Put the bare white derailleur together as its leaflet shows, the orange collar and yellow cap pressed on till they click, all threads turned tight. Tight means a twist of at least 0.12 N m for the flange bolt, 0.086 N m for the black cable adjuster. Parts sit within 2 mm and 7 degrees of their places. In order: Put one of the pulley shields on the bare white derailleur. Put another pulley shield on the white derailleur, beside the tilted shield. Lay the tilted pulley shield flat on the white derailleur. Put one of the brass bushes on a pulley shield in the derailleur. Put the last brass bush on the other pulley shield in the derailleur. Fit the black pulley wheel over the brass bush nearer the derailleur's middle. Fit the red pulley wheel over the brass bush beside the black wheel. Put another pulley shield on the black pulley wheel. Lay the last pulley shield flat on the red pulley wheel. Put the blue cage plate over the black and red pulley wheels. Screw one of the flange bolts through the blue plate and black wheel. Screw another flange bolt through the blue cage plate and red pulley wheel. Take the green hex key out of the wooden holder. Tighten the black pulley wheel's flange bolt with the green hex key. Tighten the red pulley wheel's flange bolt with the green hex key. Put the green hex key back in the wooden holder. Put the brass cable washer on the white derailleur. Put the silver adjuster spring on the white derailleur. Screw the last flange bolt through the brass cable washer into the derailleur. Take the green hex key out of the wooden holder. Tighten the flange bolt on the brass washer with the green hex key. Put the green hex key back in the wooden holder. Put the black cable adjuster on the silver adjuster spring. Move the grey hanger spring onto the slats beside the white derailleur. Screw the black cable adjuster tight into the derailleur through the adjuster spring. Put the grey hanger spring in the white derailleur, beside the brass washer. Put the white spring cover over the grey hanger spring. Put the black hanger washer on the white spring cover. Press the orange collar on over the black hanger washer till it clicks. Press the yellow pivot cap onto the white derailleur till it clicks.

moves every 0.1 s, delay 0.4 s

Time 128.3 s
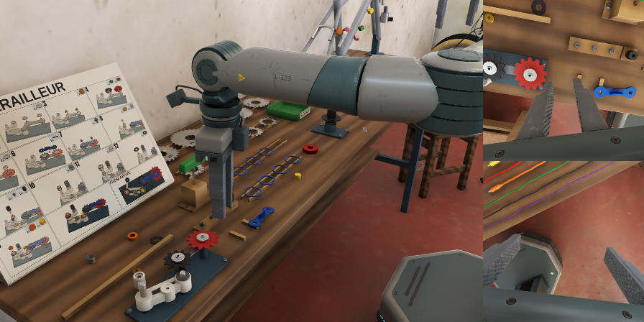C527 R688578665500600500593500537128e765547665 L495615431499600499531501595030e572546392

L514521513
L506514505
hold
hold
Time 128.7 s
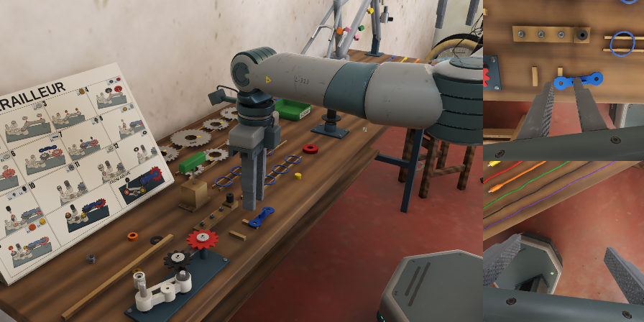C527 R688578665500600500593500537128e765547665 L508622445499600499544501590030e573547391

hold
L501499500
hold
L501499500497500502500
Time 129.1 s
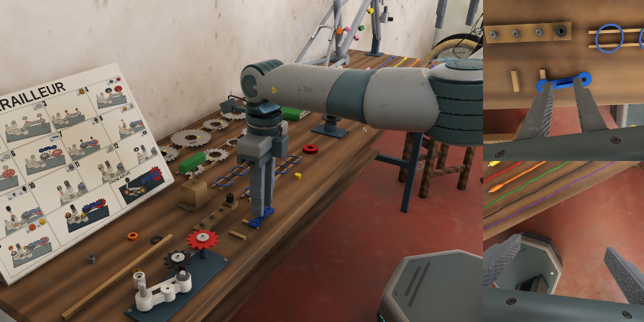C527 R688578665500600500593500537128e765547665 L510626447500600500547500588030e573548391

L502498501492499505500
L502499502490499507500
L501503502
L501507500
L500508499
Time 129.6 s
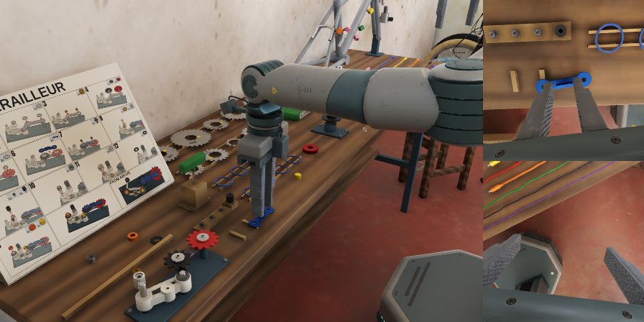C527 R688578665500600500593500537128e765547665 L510627447499600499547502588030e573548391

L501507499
L500505499
hold
hold
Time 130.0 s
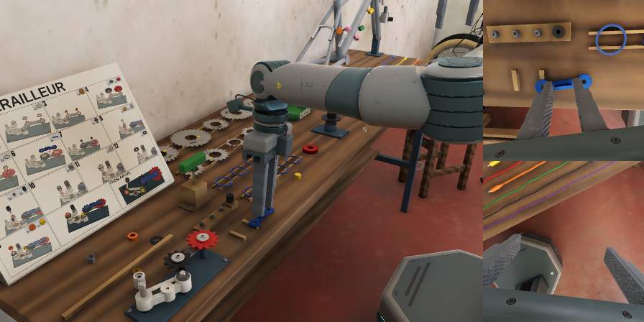C527 R688578665500600500593500537128e765547665 L510628448494599491546511588030e571547392

hold
L501499499500500500490
hold
hold
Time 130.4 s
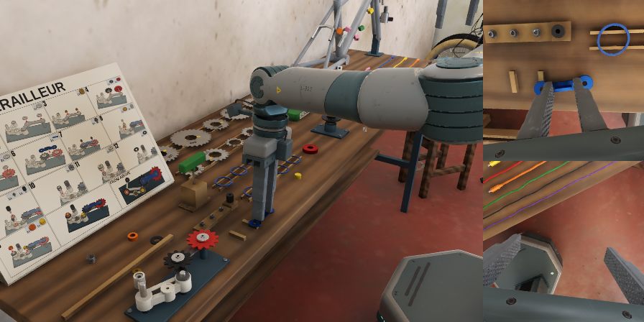C527 R688578665500600500593500537128e765547665 L510630447494599491546511588030e571548392

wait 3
L501492500
L501485500
L501477500
L501473500
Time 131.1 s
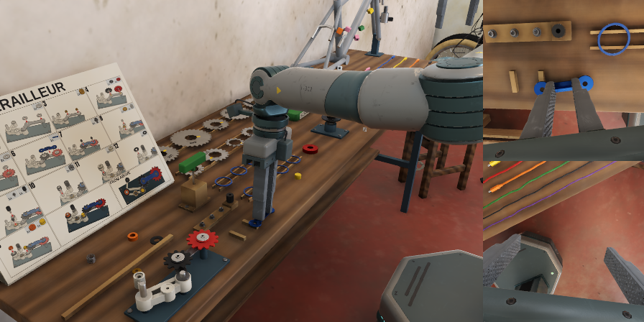C527 R688578665500600500593500537128e765547665 L510630447494599491546511588025e571548392

L501467500
L501463500
L501460500
L501462500
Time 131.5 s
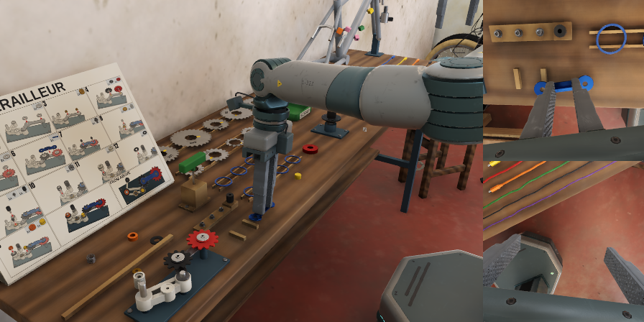C527 R688578665500600500593500537128e765547665 L510625447494599491546511588025e572547392

L501468499
L501475499
L501485499
hold
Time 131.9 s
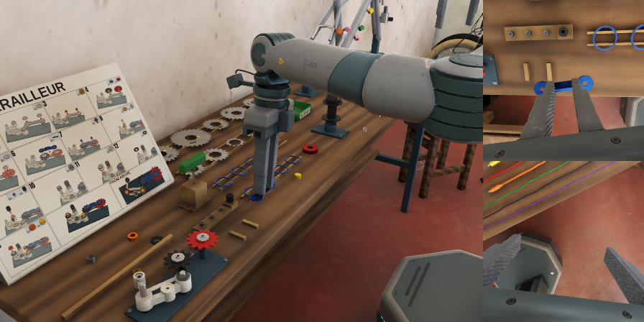C527 R688578665500600500593500537128e765547665 L510613447494599491546511588025e572547391

hold
hold
hold
B500503500
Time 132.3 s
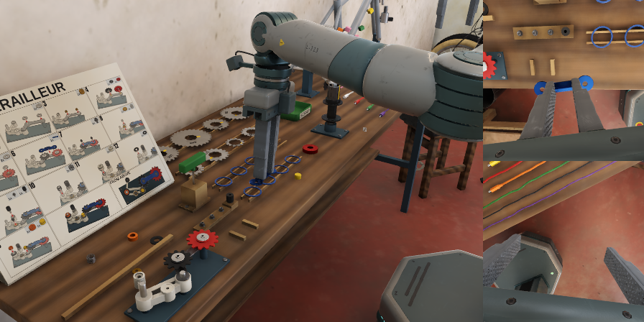C527 R688578665500600500593500537128e765547665 L510606447494599491546511588025e572546391

B502513500
B504526500
B506540500
B507551500
B508559500
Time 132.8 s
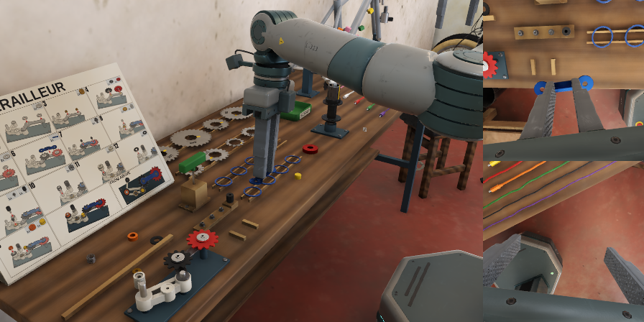C527 R688578665500600500593500537128e765547664 L510605447494599490546511588025e572546391

B508562500
B508562499
B508559499
B508553500
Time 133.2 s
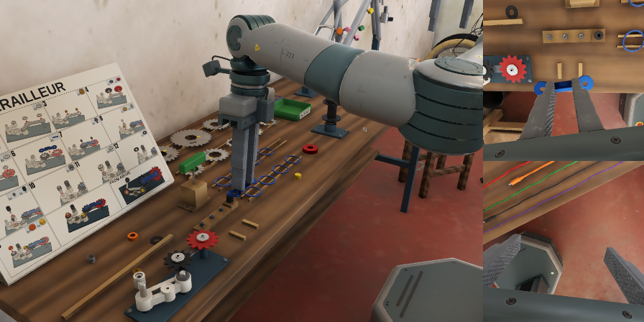C527 R676578651500600500593500537128e754547653 L498606434494599491546511588025e562546380

B506543501
B504531500
B502517500
hold
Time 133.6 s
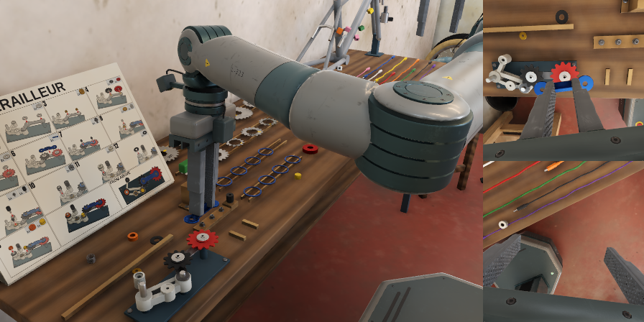C527 R659578632500600500593500537128e738547633 L481606414494599491546511588025e544546361

hold
hold
hold
L499501498500500500500
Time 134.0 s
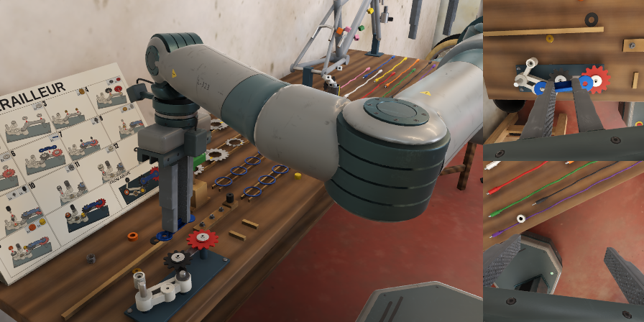C527 R651578623500600500593500537128e728548623 L473606405494599491546511588025e535546350

hold
hold
hold
L506506502502502499500
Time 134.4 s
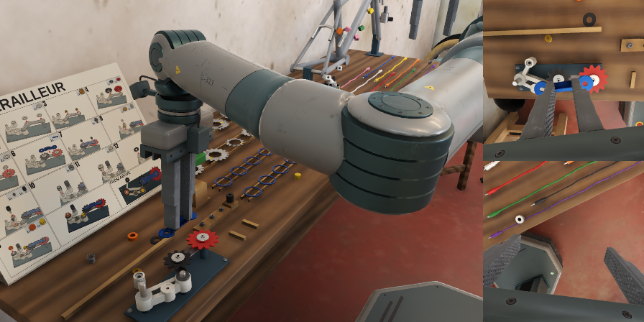C527 R652578624500600500593500537128e728547623 L474605406494599491546511588025e535546350

L510514504504505497500
L514523506506508495500
L514526507508509494500
L511524505506507496500
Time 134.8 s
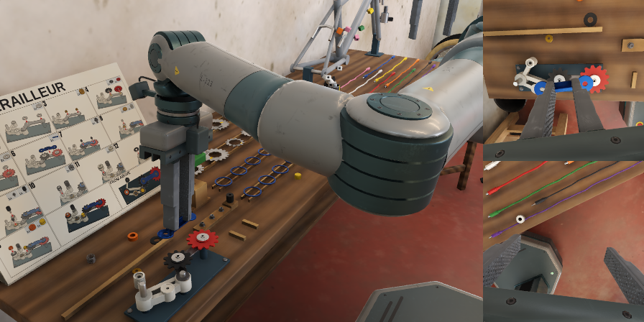C527 R652578624500600500593500537128e728547623 L474606406494599491546511588025e535546350

L506519502504504498500
L503511501502502499500
L501505500
hold
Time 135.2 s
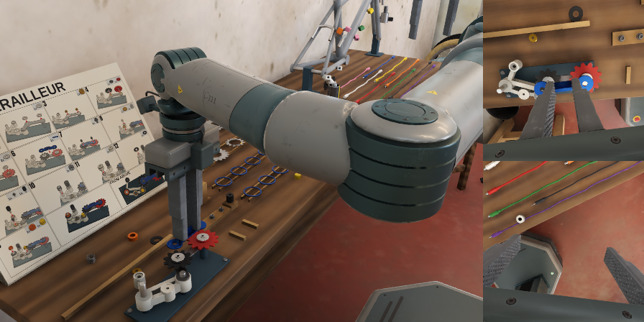C527 R652578624500600500593500537128e728547623 L478614408499600498554502584025e537547348

hold
hold
hold
hold
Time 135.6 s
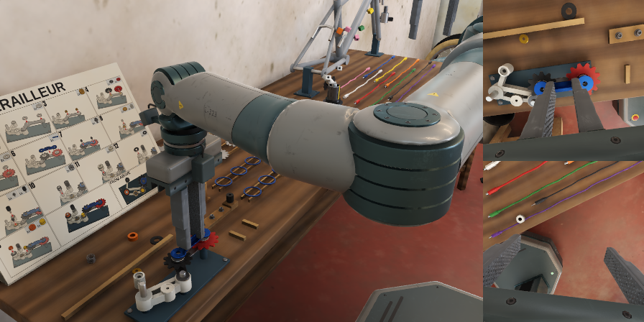C527 R652578624500600500593500537128e728547623 L478617409500600500556500583025e538547348

L500500500
L500501500
L500503500
L500503500
L501503500
L501502500
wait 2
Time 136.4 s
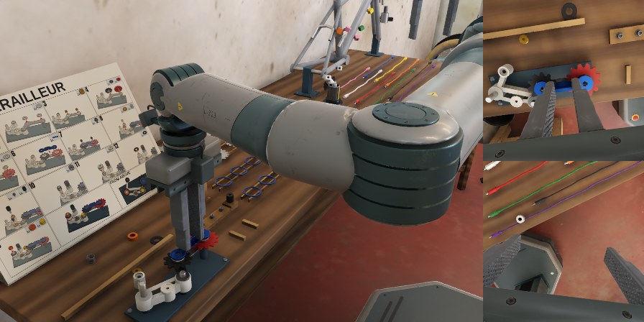C527 R652578624500600500593500537128e728547623 L478617409500600500556500583025e538547348

hold
L501500500500500500510
L501500500500500500506
hold
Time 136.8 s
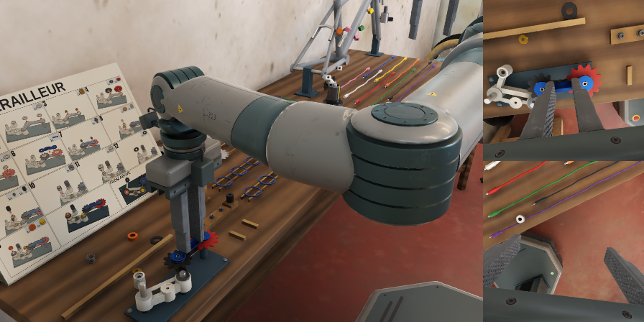C527 R652578624500600500593500537128e728547623 L478618409500600500556500583025e537547348

L500499499
hold
hold
L501496500
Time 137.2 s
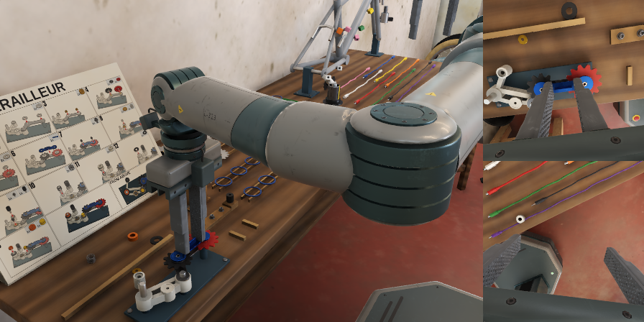C527 R652578624500600500593500537128e728547623 L478619409500600500556500583031e537547348

L501491500
L502485504
L502482511
L503484524
L504489539
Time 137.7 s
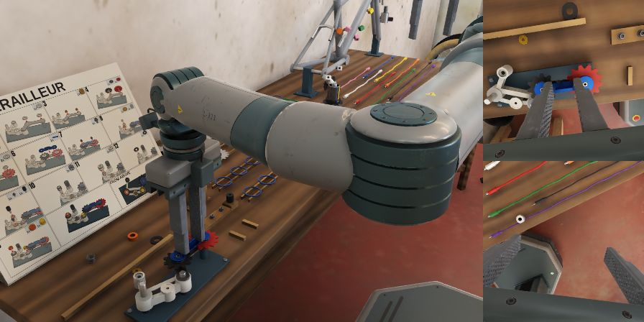C527 R652578624500600500593500537128e728547623 L478619409500600500556500583031e537547348

L506496552500500500484
L507501561
L507509559
L506519549e473495531
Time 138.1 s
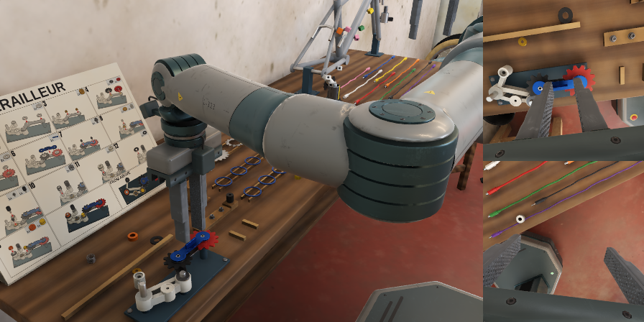C527 R652578623500600500593500537128e728547623 L478614412500600500556500583031e536546350

L505526532
L503526517
L502519506
L501511501
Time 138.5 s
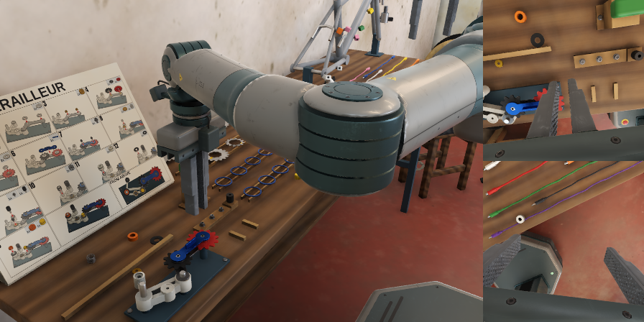C527 R651578624500600500593500537128e728547623 L479614432500600499556501583015e523544361

hold
hold
hold
hold
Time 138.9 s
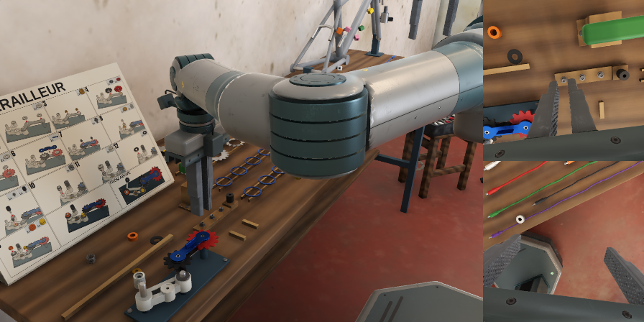C527 R652578624500600500593500537128e728547623 L480622438500600499556501583015e520545364

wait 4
L500506499
L500512499
L501515499
L501513499
L501510499
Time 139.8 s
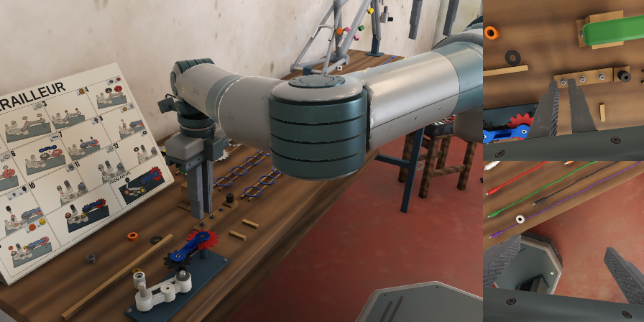C527 R652578624500600500593500537128e728547623 L480623438500600500556500583015e520545364

L501506499
L501503499
hold
hold
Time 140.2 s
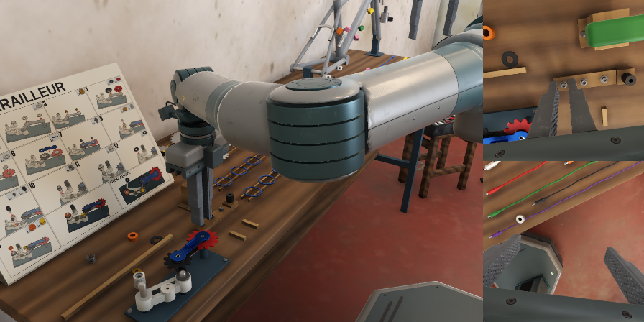C527 R652578624500600500593500537128e728547623 L480628438500600500556500583015e520546365

L501499499500500500485
hold
hold
L500499500
